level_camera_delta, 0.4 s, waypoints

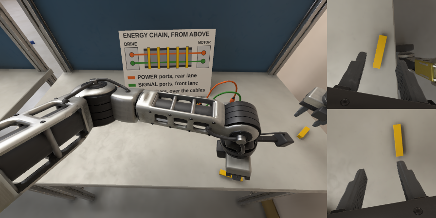R 506 384 281, 25 94 22, 65 0 -76, 46. L 208 404 123, 33 94 -10, -30 0 -95, 45. Base. Head 0 50. Camera 491, 0 77 64, 100 0 0

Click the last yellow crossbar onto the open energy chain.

R552519494500511499500 L500500500500500500500 B500500500
